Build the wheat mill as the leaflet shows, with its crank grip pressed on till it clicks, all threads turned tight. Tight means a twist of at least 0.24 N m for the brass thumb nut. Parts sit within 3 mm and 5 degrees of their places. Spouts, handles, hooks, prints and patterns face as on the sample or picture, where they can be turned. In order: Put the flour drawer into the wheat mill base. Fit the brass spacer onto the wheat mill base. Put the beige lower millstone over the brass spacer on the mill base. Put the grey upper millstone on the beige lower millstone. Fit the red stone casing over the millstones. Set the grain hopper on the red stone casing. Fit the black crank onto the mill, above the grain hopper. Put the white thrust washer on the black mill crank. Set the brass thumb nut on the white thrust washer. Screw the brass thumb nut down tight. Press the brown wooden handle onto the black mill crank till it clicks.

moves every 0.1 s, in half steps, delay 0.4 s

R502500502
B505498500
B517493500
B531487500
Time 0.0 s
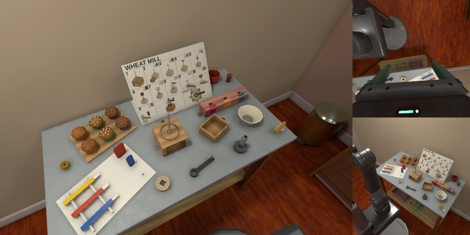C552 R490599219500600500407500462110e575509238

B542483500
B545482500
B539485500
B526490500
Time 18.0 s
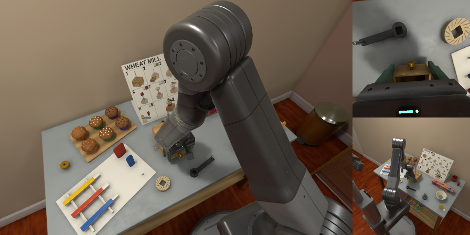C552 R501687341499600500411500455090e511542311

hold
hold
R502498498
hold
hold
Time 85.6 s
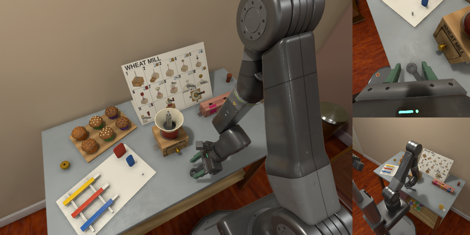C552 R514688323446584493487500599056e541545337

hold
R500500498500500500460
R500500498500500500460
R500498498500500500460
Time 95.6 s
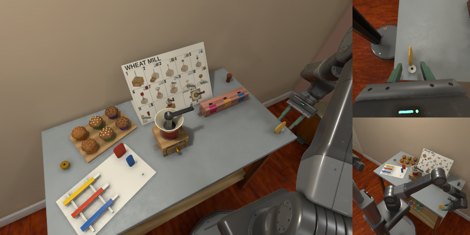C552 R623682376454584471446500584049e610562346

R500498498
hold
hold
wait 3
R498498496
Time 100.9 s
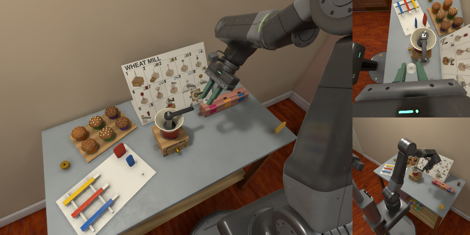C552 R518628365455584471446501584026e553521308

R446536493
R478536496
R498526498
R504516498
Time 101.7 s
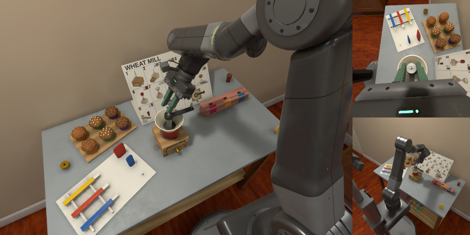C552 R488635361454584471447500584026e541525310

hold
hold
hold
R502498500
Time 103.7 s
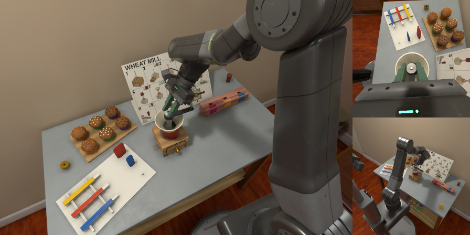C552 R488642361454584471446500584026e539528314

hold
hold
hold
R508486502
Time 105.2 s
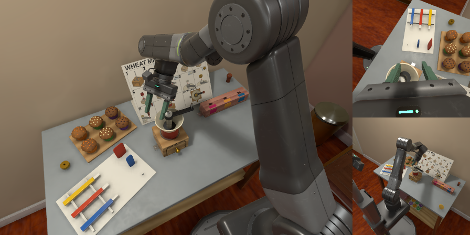C552 R474640356480585452408500539056e522538317

R458514485502436502500
R460516487502436502500
R460514489502438500500
R460514489504438502500
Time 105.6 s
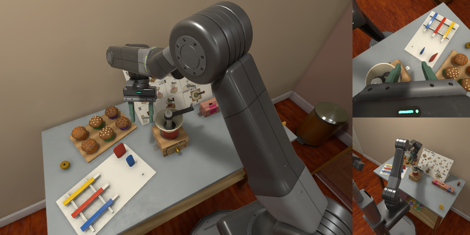C552 R463644352504587450400500492056e508547316

R460514489502438502500
R462514489502438502500
R460514491502438502500
R458512493502438504500
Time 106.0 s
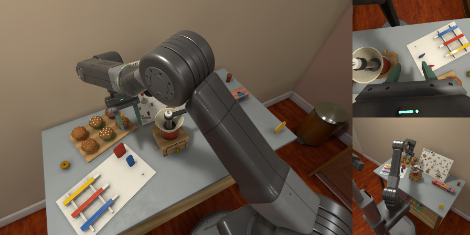C552 R453647349526587459416500446056e495557312

R458512493502436504500
R458514493502436502500
R456514491502438502500
R456514491500438504500
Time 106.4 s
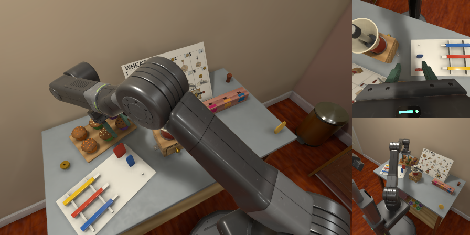C552 R442651347542588479455500411056e486565306

R456512493500436504500
R454512493500436504500
R452514491500438504500
R450514491500438502500
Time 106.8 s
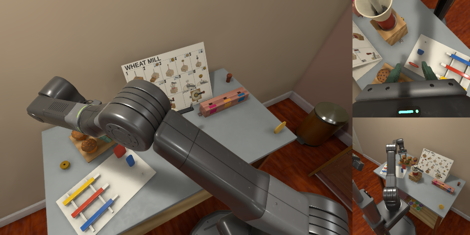C552 R432654345545589501502500400056e479570298

R450514491500438502500
R448512489498436504500
R446512489498436504500
R444514487498438502500
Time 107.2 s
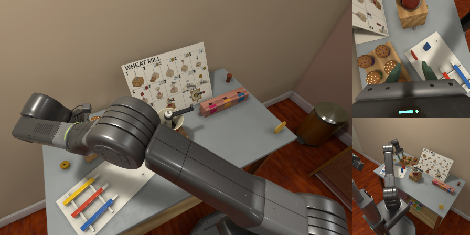C552 R423657344539590519543500410056e476573291

R442516485498438502500
R440516485498436502500
R438516483498436502500
R436518481498438502500
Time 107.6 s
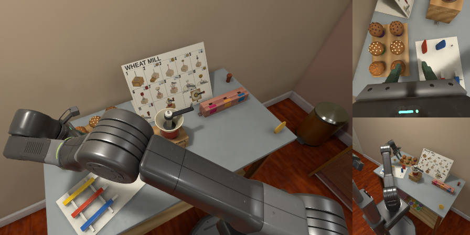C552 R409661341523591534584500445056e474574286

R432520479498438502500
R432526479498438502500
R434534479498440502500
R442542481498448500500
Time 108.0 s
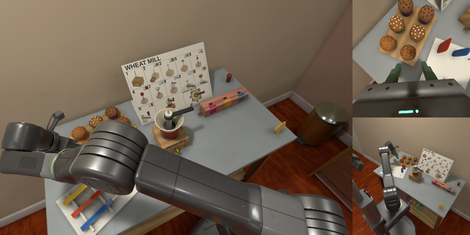C552 R394665338504592539600500490056e471578283

R464540488498470500500
R488532494
R500518498
R502508498
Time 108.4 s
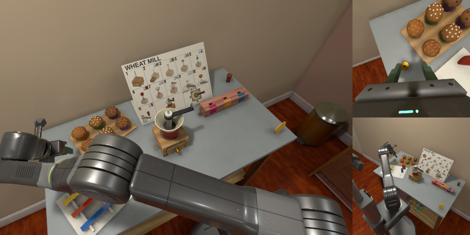C552 R381672334489592536595500530056e468587281

hold
R504498500
R504498500
hold
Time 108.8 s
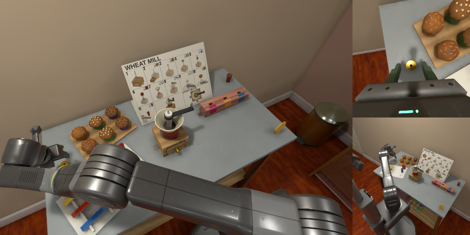C552 R377678333486593535593500538056e467592282

hold
hold
hold
hold
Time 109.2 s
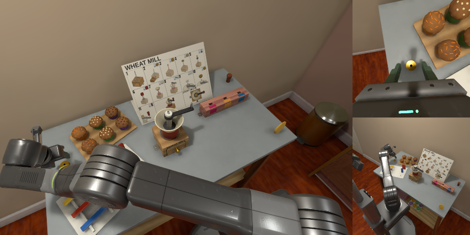C552 R377679333486593535593500537056e467592282

R504496500
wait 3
R502510498
R500526496
R500542498
R500550498
R502540500
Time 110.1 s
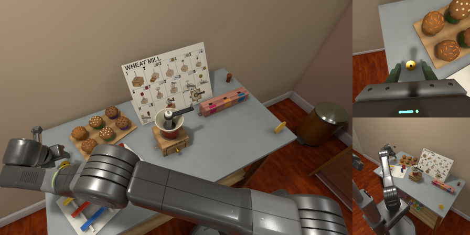C552 R378680333486593535593500537056e466592282

R502528498
R502512498
hold
hold
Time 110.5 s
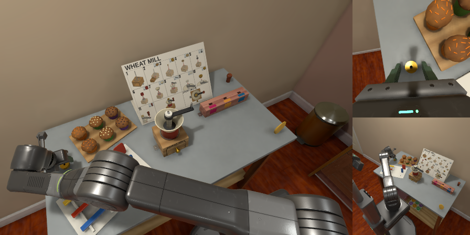C552 R377689333486593535593500538056e465599282

R502496500500500500475
hold
hold
hold
hold
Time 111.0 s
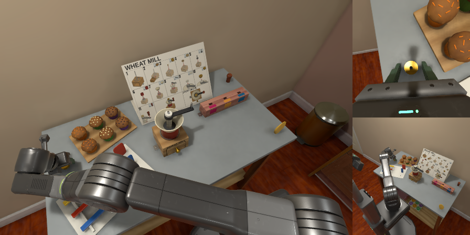C552 R377691332486593535593500537056e465601282

hold
R504494498
R504480498
R502462500
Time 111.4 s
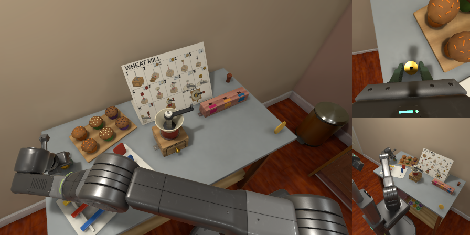C552 R377691333486593535593500537035e465601282

R506436500
R514414502
R530402506500498500500
R550408511
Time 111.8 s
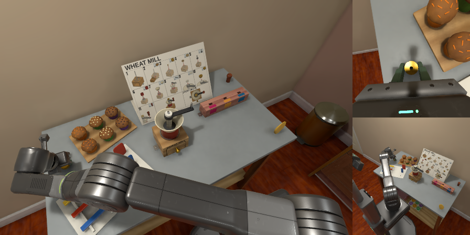C552 R377689333486593535593500538035e465598282

R572420517500498500500
R586434521500498500500
R594448523500498500500
R598458525500498500500
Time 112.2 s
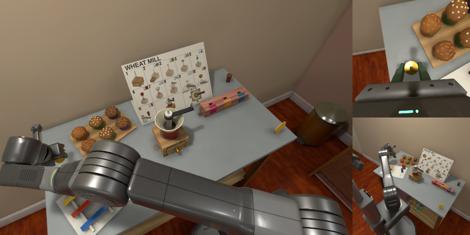C552 R381671334486593534592500538035e471579282

R600462527500498500500
R600462525500498500500
R600462525500498498500
R600460525500496498500
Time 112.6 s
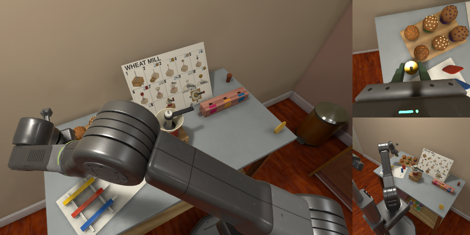C552 R400658339485593534592500540035e484556285

R600462525
R600462527500498500500
R600462527500498500500
R600462525500498500500
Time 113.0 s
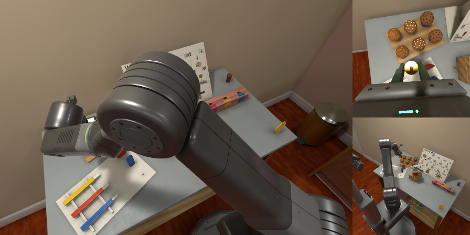C552 R422650344484593534591500542035e498541287

R600462525502498500500
R600462525502496498500
R600462525
R600464525500498500500
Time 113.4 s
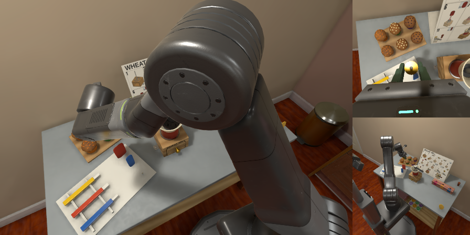C552 R443642351483593533590501544035e513529288

R600466525
R600470527500498500500
R592484523
R578498519
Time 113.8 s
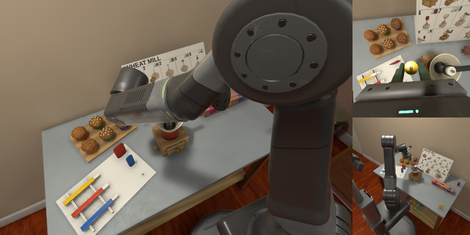C552 R465634356483593534589500546035e529521288

R546514511500500498500
R518524504
R502520500
R500510498
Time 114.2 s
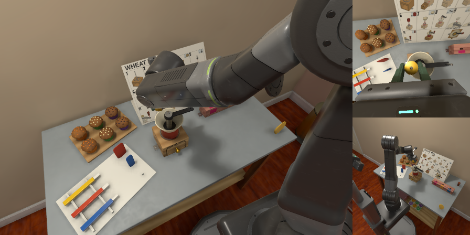C552 R486630362482593533588501547035e541516287

R502502498
hold
hold
hold
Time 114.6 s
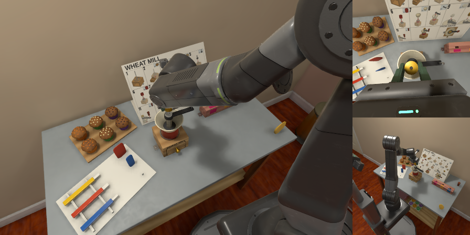C552 R490634363482593533588500547035e539517289

hold
hold
R500498498
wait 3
R502502500
R502506500
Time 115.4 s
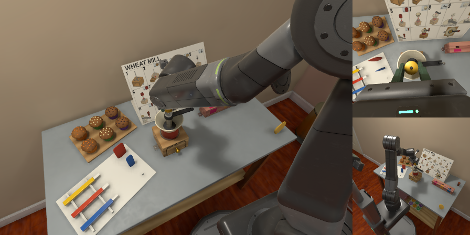C552 R489634363482593533588500547035e539517289

R502508500
R502510500
R502510498
R502510498
R502510498
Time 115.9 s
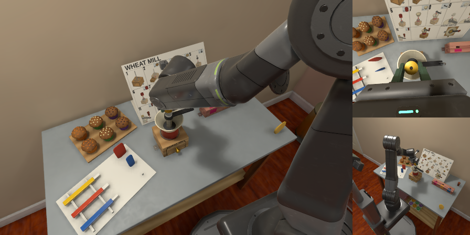C552 R489636363482593533588500547035e538518289

R502506498
hold
hold
R502498498
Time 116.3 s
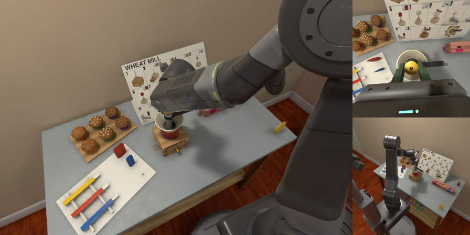C552 R489638363482593533588500547035e537518291

hold
hold
hold
R502498498500500500515
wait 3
R502500500498500500500
R504502498488500494500
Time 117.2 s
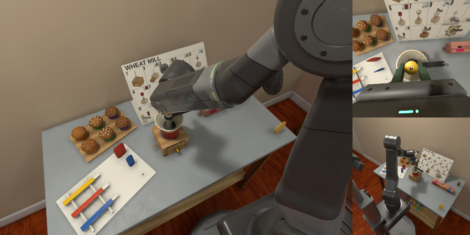C552 R489638363483593533588500547035e537518291

R504504496478500488500
R504504494472500484500
R504502494470500484500
R504500494470500484500
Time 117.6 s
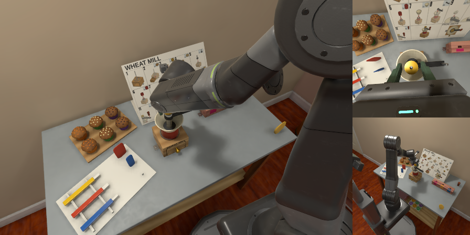C552 R490638363483593531588500547050e536519291

R504500496472500484500
R502500498482500490500
hold
R504498496
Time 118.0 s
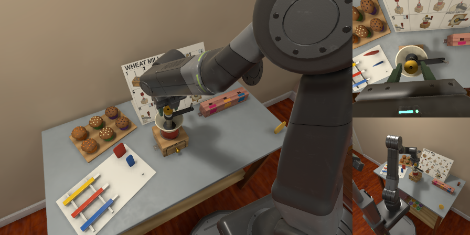C552 R490639362496600508588500547050e532522297

R504498496500500500481
hold
hold
hold
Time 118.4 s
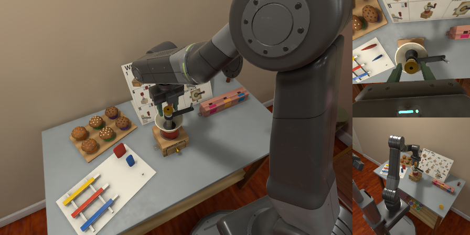C552 R490639362500600500588500547050e530524300

hold
hold
hold
hold
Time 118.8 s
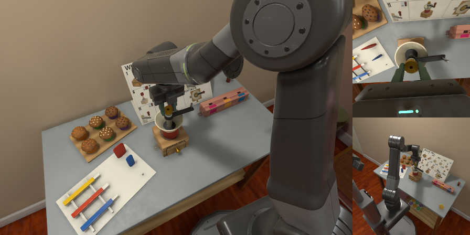C552 R490639362500600500588500547035e530524300

R502500500
hold
R502502500
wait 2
R502502500500532500500
R502502500500568500500
R502502500500588500500
R502502500500598500500
R502502500500604500500
R504502500500606500500
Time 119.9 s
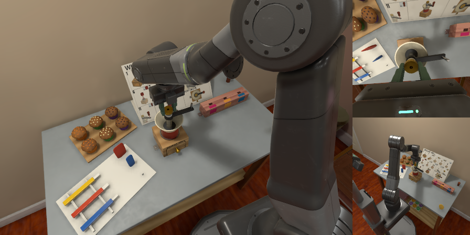C552 R490639362500600500597500524035e530524300

R504502500500604500500
R504502500500604500500
R506502500500606500500
R506502498500606500500
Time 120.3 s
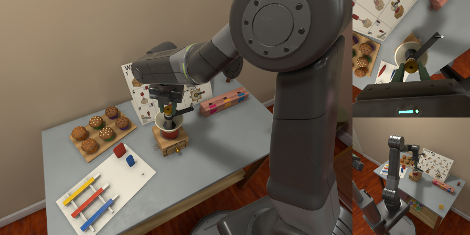C552 R490639362500600500592500460035e530524300

R506502498500604500500
R506502498500604500500
R506502498500606500500
R506502496500606500500
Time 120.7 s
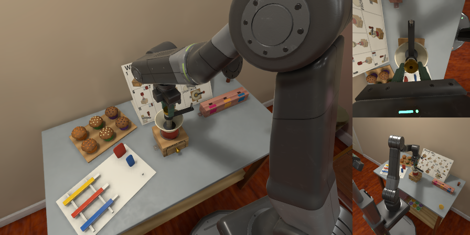C552 R490639362500600500536500407035e530524300

R506502496500604500500
R506502496500604500500
R506502496500606500500
R506502494500606500500
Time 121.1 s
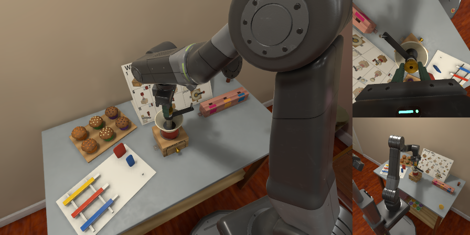C552 R490639362500600500459500409035e530524300

R504502494500604500500
R504502494500604502500
R504502494500604502500
R504502494500604502500
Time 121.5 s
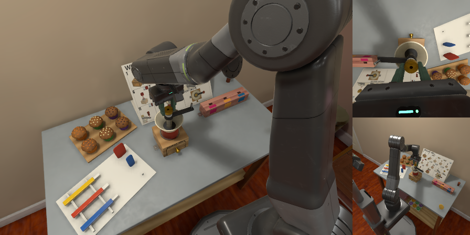C552 R490639362500600500407500464035e530524300

R502502494500606502500
R502502494500606502500
R502502494500604502500
R502502496500604502500
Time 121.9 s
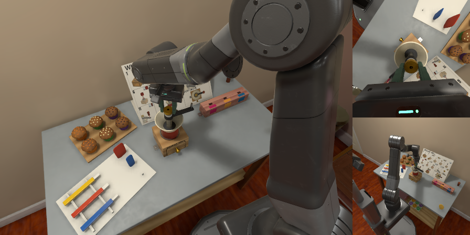C552 R490640362500600500413500549035e530524300

R500502496500606502500
R500502496500604502500
R500502496500594502500
R500502496500578502511
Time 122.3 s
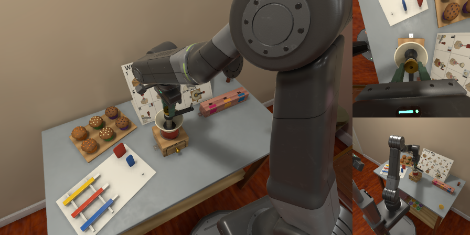C552 R490640362500600500464500593035e530524300

R500502498500550502500
R500502498500524502500
hold
hold
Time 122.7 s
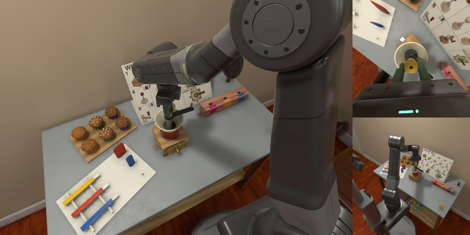C552 R490640362500600500535500594035e530524300

hold
hold
hold
R502498498500468500500
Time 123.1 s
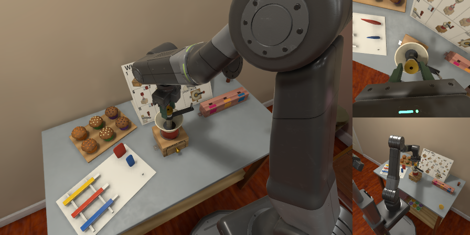C552 R490640362500600500550500587046e530524301

R502498498500432500500
R502498498502412500500
R502498498502402500500
R502498498500396500500
R502498500500396500500
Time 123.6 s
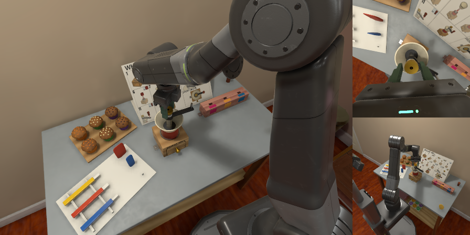C552 R490640362500600500527500596046e530524301

R502498500500396500500
R502498498500396500500
R502498498500396500500
R502498498500394500500
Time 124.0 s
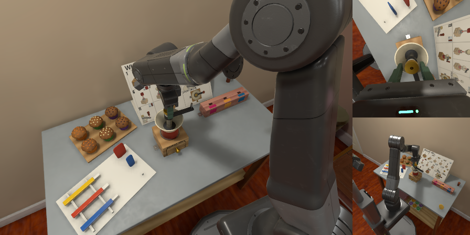C552 R490640362500600500444500583046e530524300

R502498498502394500500
R502498498502396500500
R502498498500396500500
R502498498500396500500
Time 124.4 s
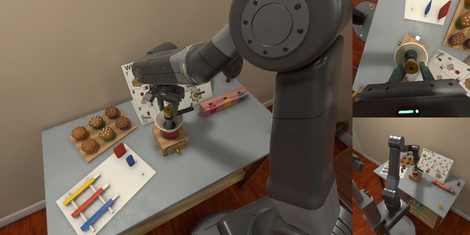C552 R490640362500600500404500528046e530524301

R504498498500396500500
R504498498500396500500
R502498500500396500500
R502498498502396500500
